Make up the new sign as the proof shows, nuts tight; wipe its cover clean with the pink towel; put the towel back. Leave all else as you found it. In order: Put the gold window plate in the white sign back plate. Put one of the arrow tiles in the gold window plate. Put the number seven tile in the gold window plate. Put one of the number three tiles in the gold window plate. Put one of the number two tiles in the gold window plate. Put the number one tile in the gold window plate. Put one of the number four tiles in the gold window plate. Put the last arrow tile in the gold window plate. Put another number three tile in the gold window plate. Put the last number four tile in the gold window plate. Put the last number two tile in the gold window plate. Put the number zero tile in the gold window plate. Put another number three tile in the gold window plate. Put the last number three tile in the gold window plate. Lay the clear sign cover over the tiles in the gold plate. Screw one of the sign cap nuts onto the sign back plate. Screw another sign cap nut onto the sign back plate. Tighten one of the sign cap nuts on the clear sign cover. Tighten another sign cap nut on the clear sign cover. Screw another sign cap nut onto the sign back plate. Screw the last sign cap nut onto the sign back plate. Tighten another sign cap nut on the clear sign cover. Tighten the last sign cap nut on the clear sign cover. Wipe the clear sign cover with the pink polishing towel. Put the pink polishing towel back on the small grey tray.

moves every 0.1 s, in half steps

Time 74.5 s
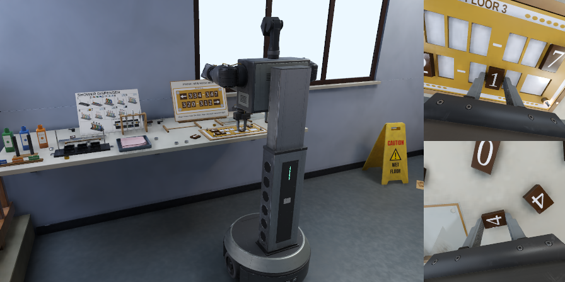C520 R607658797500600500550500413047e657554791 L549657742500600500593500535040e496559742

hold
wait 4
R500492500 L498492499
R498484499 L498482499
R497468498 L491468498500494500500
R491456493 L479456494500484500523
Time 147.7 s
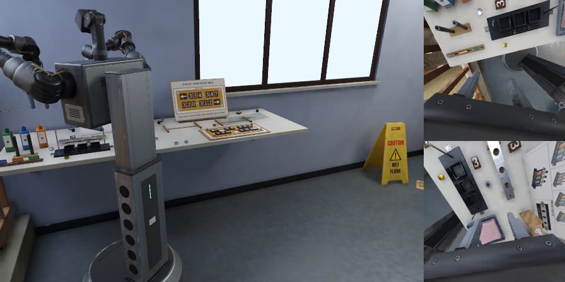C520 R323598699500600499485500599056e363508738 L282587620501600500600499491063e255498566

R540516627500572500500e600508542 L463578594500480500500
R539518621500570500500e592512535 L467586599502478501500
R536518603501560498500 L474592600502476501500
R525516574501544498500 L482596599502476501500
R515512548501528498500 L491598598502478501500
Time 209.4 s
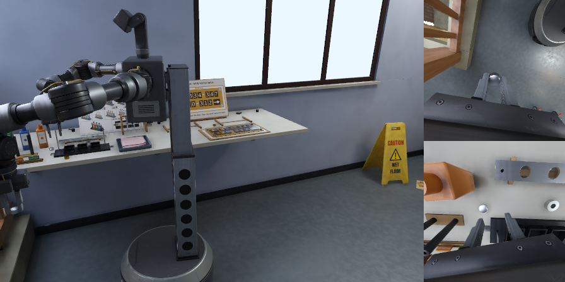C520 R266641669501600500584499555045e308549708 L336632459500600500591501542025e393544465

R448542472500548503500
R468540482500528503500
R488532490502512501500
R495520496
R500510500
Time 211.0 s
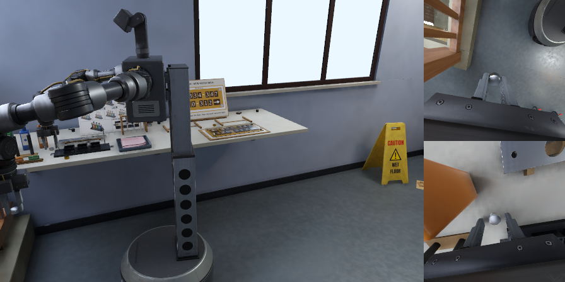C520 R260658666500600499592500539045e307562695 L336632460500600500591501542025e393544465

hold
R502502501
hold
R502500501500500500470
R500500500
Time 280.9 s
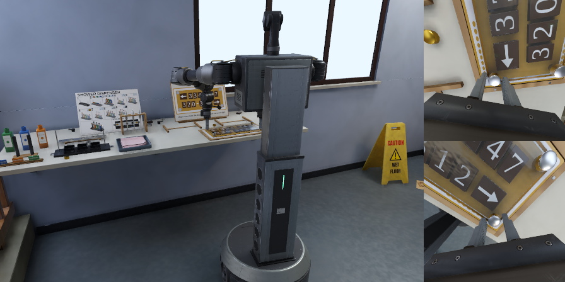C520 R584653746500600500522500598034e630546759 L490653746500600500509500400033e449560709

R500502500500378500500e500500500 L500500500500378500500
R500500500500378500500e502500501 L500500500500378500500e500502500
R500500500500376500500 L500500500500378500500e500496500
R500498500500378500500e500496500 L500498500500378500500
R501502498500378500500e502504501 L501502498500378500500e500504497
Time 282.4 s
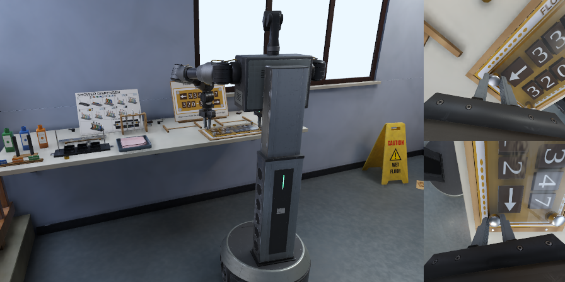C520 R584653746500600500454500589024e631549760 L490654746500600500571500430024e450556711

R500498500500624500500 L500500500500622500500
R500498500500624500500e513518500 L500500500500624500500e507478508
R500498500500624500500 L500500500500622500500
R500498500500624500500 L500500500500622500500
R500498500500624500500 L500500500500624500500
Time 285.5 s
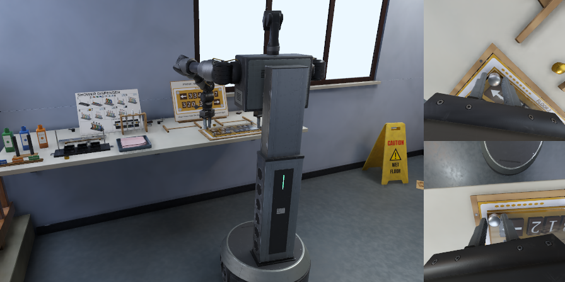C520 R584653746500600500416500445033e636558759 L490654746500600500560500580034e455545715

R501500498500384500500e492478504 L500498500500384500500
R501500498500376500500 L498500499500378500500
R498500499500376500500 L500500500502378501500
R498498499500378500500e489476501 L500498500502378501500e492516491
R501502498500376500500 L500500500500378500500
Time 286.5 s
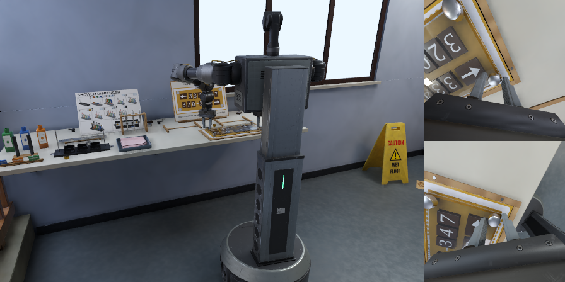C520 R583653746500600500584500446033e631547760 L490653746500600500403500524034e450555711

R503504500500376500500 L502502497500378500500
R500500500500376500500e497492500 L500500500500378500500
R500500500500376500500 L500500500500378500500e497516495
R498498499500378500500e497494500 L500500500500378500500
R500498500500376500500e504500501 L500498500500378500500e501500498
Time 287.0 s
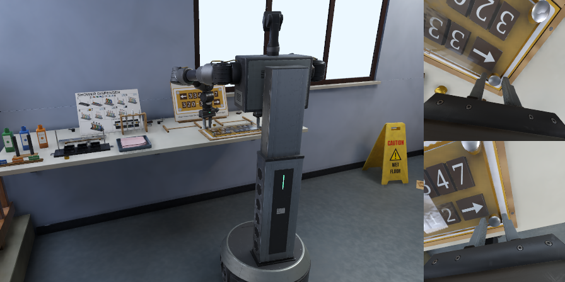C520 R584654746500600500594500533033e629545759 L490654746500600500421500439034e449560709

R503502500500376500500 L500502497500378500500e500500500
R503502500499376502500e502498501 L500500500500378500500
R500500500499376502500e507506501 L502500501500378500500e500502500
R500498500500376500500 L499498502500378500500e500498500
R501500498502376501500 L501502498500378500500
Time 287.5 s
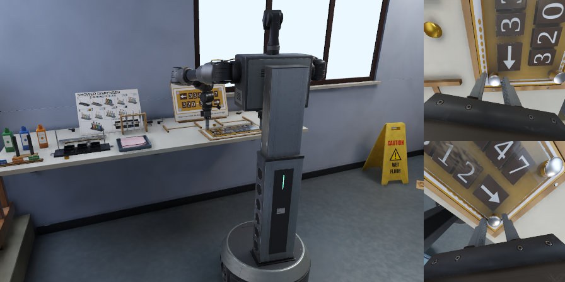C520 R584654746500600500512500599033e630546759 L490654746500600500518500402034e449560709

R500496500502376501500e503500500 L501498498500378500500e500498500
R500500500500376500500 L500500497500376500500e499498502
R500502500500376500500 L500498500500376500500
R500500500500376500500e500502500 L502500501500376500500e500502500
R500498500500378500500 L499498502500378500500e500494500
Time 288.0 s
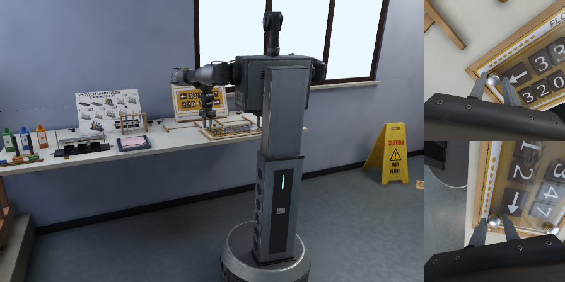C520 R584654746500600500422500563033e629545759 L490654746500600500593500462034e449561709

R498500499500384500481 L498500499500386500481
R500500500500420500500 L501500498500422500500
R501498498500466500500 L500500500500468500500
R500498500500532500500 L500500500500532500500
R500498500500584500500 L500500500500582500500e502484504
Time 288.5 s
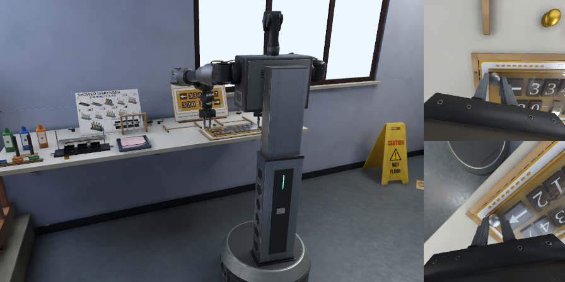C520 R584654746500600500402500519024e629545759 L490654746500600500600500510024e449561709

R500498500500616500500 L500500500500614500500
R500498500500622500500 L500500500500620500500
R500498500500620500500 L500500500500620500500e505480507
R500498500500620500500 L500500500500620500500
R500498500500622500500 L500500500500620500500
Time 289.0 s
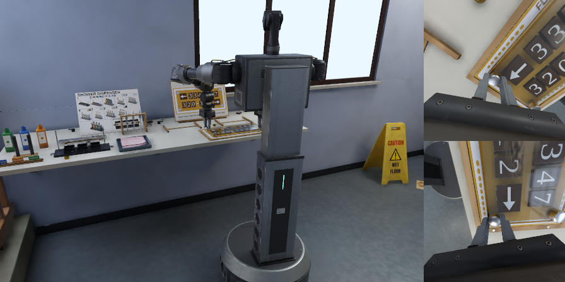C520 R584654746500600500459500591024e632550759 L490654746500600500566500425024e450556710

R501498498500622500500 L500500500500620500500e507478508
R501498498500622500500 L501500498500620500500
R501498498499620502500 L501500498500620500500
R501498498499622502500 L501500498500620500500
R501498498500622500500 L501500498499620502500e510478510
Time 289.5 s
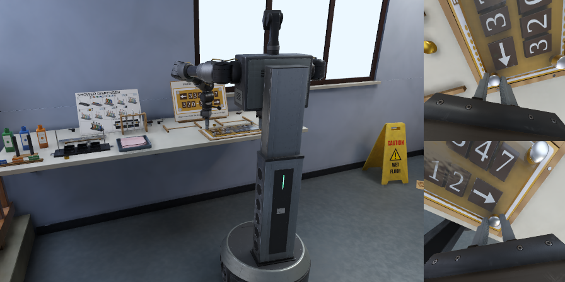C520 R584654746500600501554500584024e635556759 L490654746500600500474500403024e451551712

R501498498498620499500e506514499 L501500498499620502500
R501498498498622499500 L501500498499620502500
R500498500500622500500 L501500498500620500500e506488505
R500498500500622500500e502498501 L500500500500620500500e500500500
R500498500500622500500e499492502 L500500500500622500500
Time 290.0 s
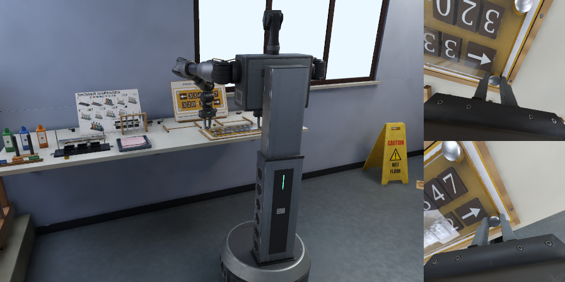C520 R584654746500600500600500501024e636559759 L490654746500600500406500466024e453548714

R500498500500622500500 L500500500500624500500e498504499
R500498500500622500500e504506498 L500500500500624500500
R500498500500622500500e500494500 L500500500500622500500e498504499
R500498500500626500500 L500498500500622500500e500500500
R500498500500618500500 L501498498500614500500
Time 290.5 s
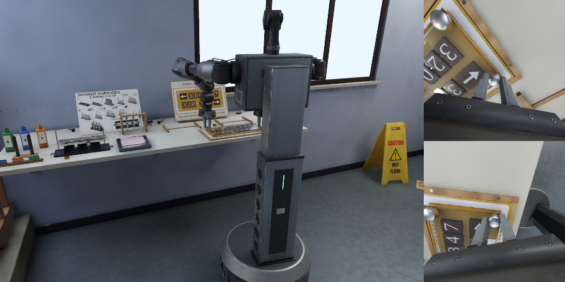C520 R584654746500600500557500418025e636558759 L490654746500600500419500559025e453548714

R500498500500582500500 L501498498500580500500
L503500500500542500500
hold
hold
hold
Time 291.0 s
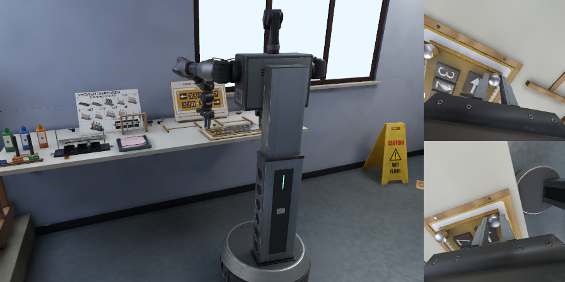C520 R584654746500600500524500403023e637560759 L490654746500600500445500583025e453547714

R500500500500544500500e496486502 L501500498500544500500e495506496
R500500500500580500500 L501500498500580500500
R500500500500574500500 L501500498500574500500
R499500502500540500500
hold
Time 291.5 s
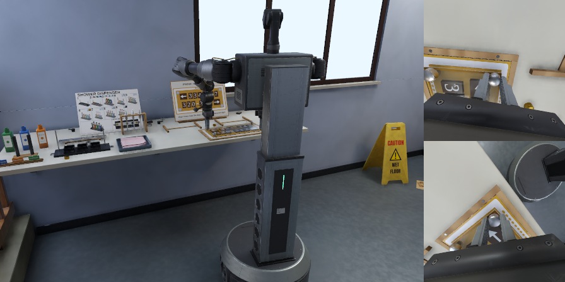C520 R584654746500600500487500401025e637559759 L490654746500600501479499598024e453547714

hold
L501498498498544499500e497506498
L501498498498584499500e497506498
L501500498500612500500
R502500501502502501518 L501500498500608500518
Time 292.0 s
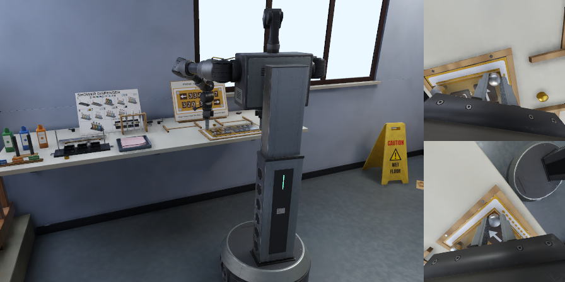C520 R584654746501600500486500401025e636559759 L490654746500600500521500598026e453547714

L501500498499574502500
L498500499499536502500
hold
hold
hold
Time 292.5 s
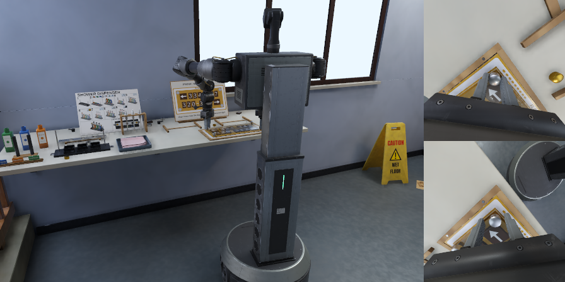C520 R584654746500600500485500401043e637559759 L490654746500600500551500586034e454546715

hold
hold
R500498500 L500498500
R500490500 L500492500
R504480501500502500500 L497484498500498500537
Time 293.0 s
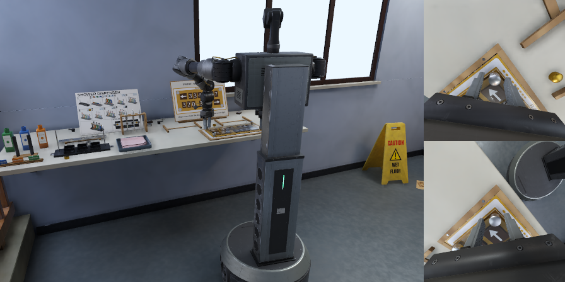C520 R584653746500600500485500401043e637559759 L490653746500600500552500586043e454545714

R522462505500506500500e521460506 L483472489500488500500
R545446511498512499500 L463464478500476500500
R576432520500518500500e573420502 L433458462500458500500
R598428525500524500500 L409460448500442500500
R613434529500528500500 L389464437501430498500
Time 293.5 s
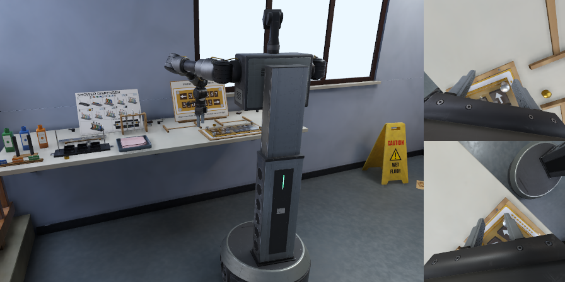C520 R599639751500600501472501404043e650545759 L476645738500600500523500597080e443540705

R607448527498526499500 L380470432500424500500e405502385
R581464521498520499500 L376472431500422500500
R553478514498514499500 L374476430498422499500
R526490506 L374478430500420500500
L373480429500420500500
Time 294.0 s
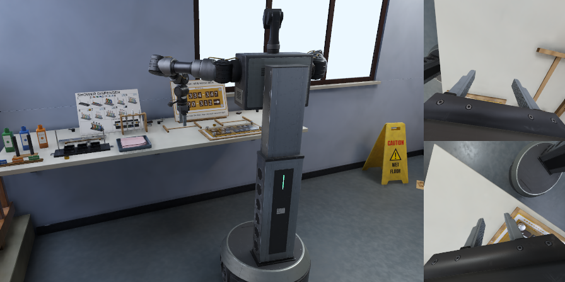C520 R614632754500600500460500408043e669539754 L447638721500600500460500592080e424540676

L373482429499420502500
L373484429500422500500
L375488428500422500500
L374490430500420500500
L373492432499420502500
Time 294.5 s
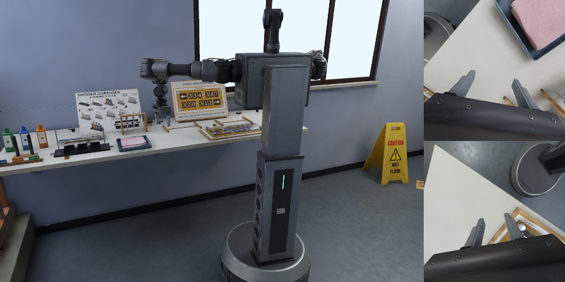C520 R614632754500600500460500408043e669539754 L417635705501600501412500548080e416542650

L373494429499420502500
L373498429499420502500
L375500428500420500500
L382504433499424502500
L391510441499432502500
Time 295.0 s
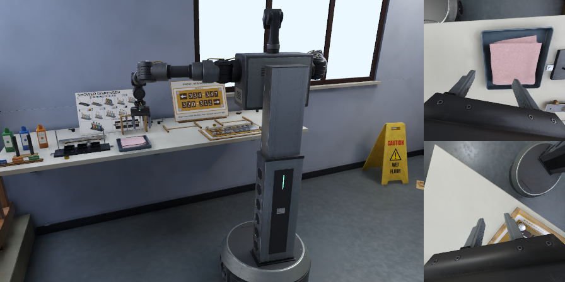C520 R614632754500600500460500408043e669539754 L391635689501600500400501492080e416545638

L414518454500448503500
L438522468500464503500
R502500501 L467522484500480503500
L487518494
hold
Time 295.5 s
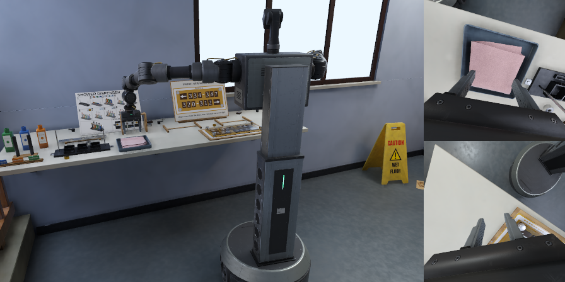C520 R614632754500600500460500408043e669539754 L377640682500600500407500464080e416546640

hold
hold
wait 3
L500500503
hold
hold
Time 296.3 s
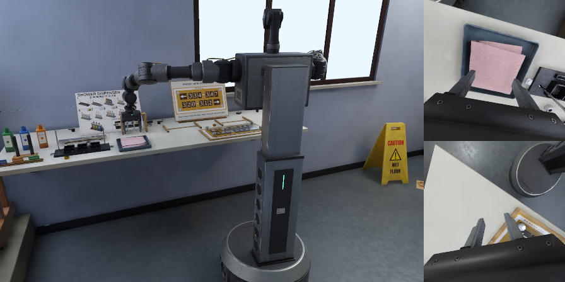C520 R614632754500600500460500408043e669539754 L377640682499600500407500464080e416547640

hold
L500504500
L500512500
L500524500498500499500
L500536500
L500546500
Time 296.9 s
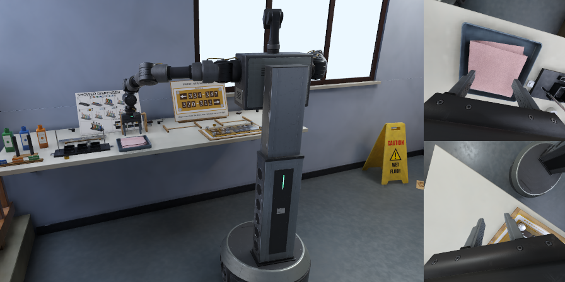C520 R614632754500600500460500408043e669539754 L377644682500600500407500464080e416548643

L500550500
L500546500
L501540498
L501530498
L500522500
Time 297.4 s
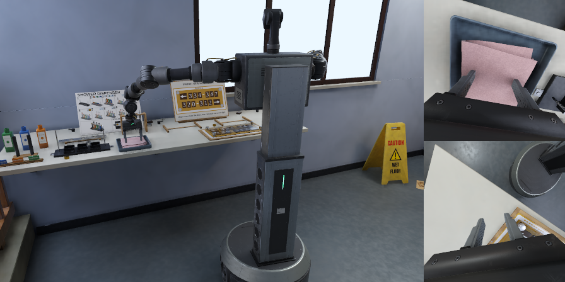C520 R614632754500600500460500408043e669539754 L377654682500600500407500464080e416552647

L500514500
hold
L500506500
hold
L500506500498500499490
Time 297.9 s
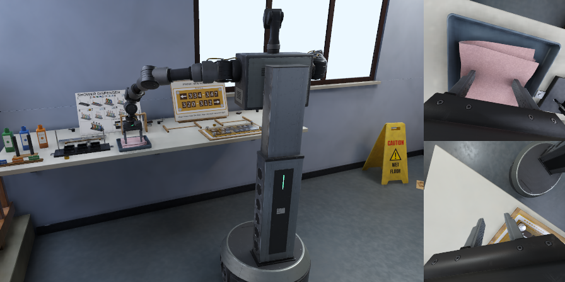C520 R614632754500600500460500408043e669539754 L377656682500600500407500464080e416553647

L500504500498500499490
L500504500500502500490
L500504500501502498493
hold
hold
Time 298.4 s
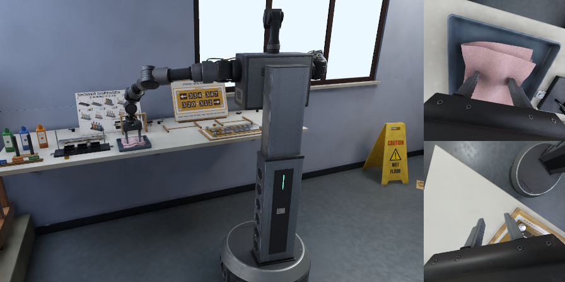C520 R614632754500600500460500408043e669539754 L377656682501600500406500465064e416553647

hold
L500506500500500500490
L500504500500500500490
L498504499500500500495
hold
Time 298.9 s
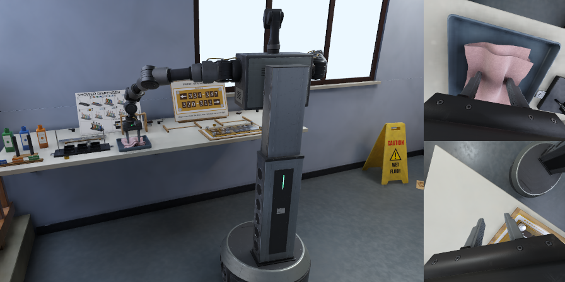C520 R614632754500600500460500408043e669539754 L377656682500600500406500465054e416553647

hold
hold
L500504500500500500490
L500504500500500500490
L500504500500500500494
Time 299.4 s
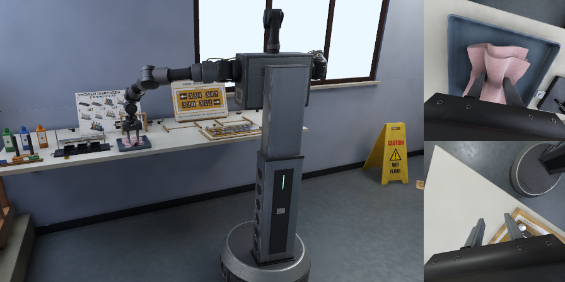C520 R614632754500600500460500408043e669539754 L377656682500600500407500465035e416553647

hold
L500504500500500500490
L500504500500500500490
L500504500500500500492
hold
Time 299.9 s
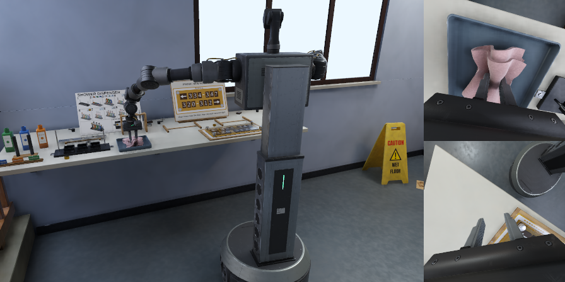C520 R614632754500600500460500408043e669539754 L377656682500600500407500464022e416553647

L500504500498500499490
L500504500498500499490
L500504500500500500491
L498504499500500500491
L498504499500500500491
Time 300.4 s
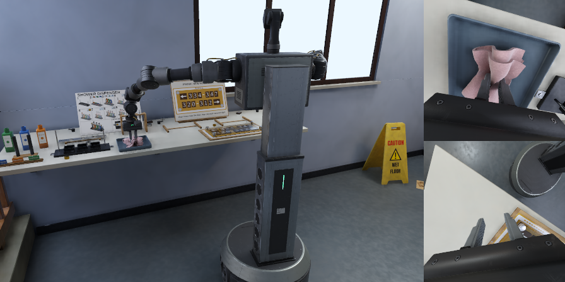C520 R614632754500600500460500408043e669539754 L377655682500600500407500464017e416553647

L498504499500500500492
L500504500500500500492
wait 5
L498498499
L498488499
L498470499
L500454500
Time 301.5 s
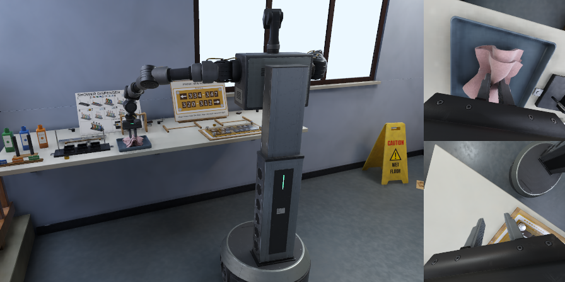C520 R614632754500600500460500408043e669539754 L377653682501600500407500464017e416552646

L503436502
L509428505
L527430508
L549442519
L579458530
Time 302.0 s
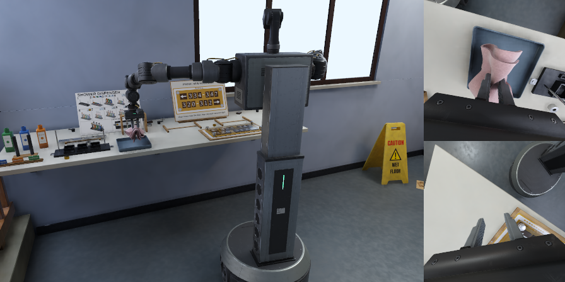C520 R614632754500600500460500408043e669539754 L383637685500600500407500465017e416546639

L603470541
L621480548
L630484553
L634486553
L632488552
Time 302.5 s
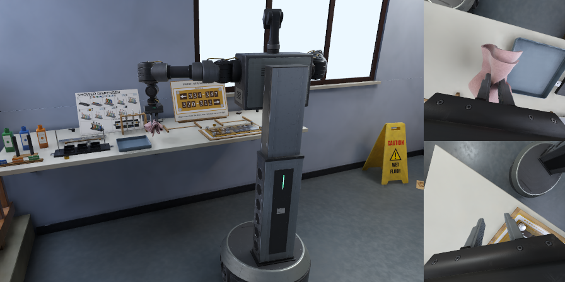C520 R614632754500600500460500408043e669539754 L412632697500600500406500465017e416545639

L632490552
L634492551
L634494551
L637496553
L634498553
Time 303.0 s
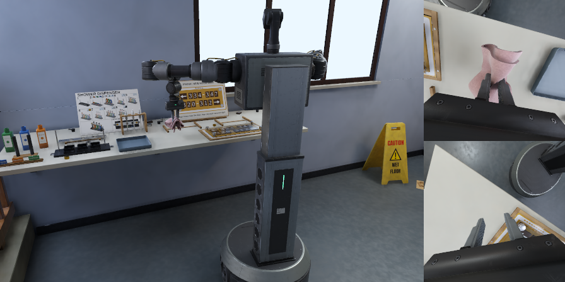C520 R614632754500600500460500408043e669539754 L440631708500600500407500464017e417545655

L634500553
L632502552
L634504551
L634504551
L632506552
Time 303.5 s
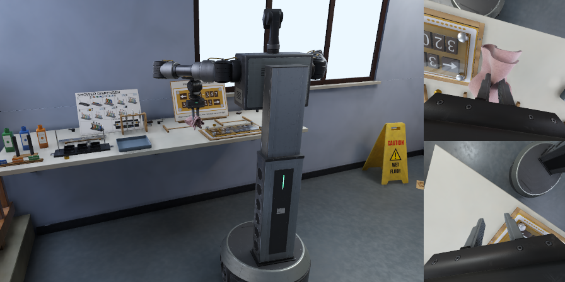C520 R614632754500600500460500408043e669539754 L474631722500600500407500464017e427547683

L631508551
L631510551
L628510551
L621514548
L606522541
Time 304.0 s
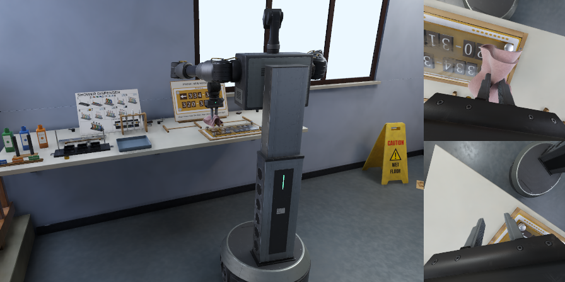C520 R614632754500600500460500408043e669539754 L504634734500600499407500464017e448551710

L582530529
L550538517e564448548
L524540509e548430536
L503528505
L503520500
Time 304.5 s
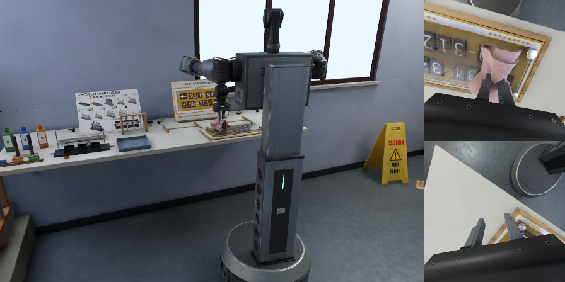C520 R614632754500600500460500408043e669539754 L514642737501600500407500464017e462545720

hold
L497504500
hold
hold
hold
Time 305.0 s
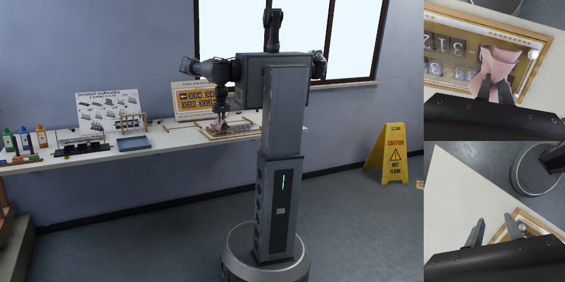C520 R614632754500600500460500408043e669539754 L514643737501600500407501464017e462546720

hold
L498500499
L500500497
L500500497
hold
hold
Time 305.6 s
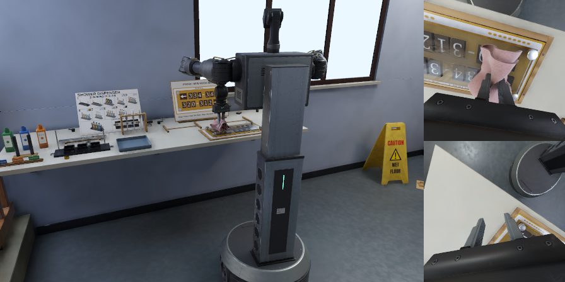C520 R614632754500600500460500408043e669539754 L514643737501600500407501465017e462546720

L500504500
L500512500
L500522500
L504530501
L518530507
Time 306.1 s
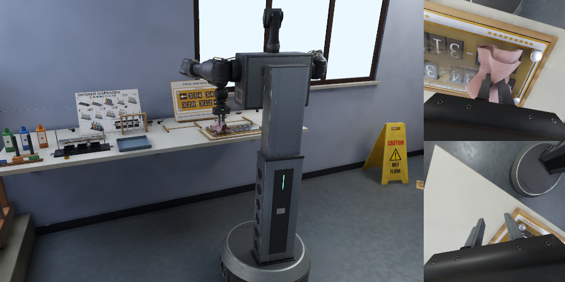C520 R614632754500600500460500408043e669539754 L514648737501600500406500465016e463549720

L534526512
L552518518
L565510524
L576504527
L580502528
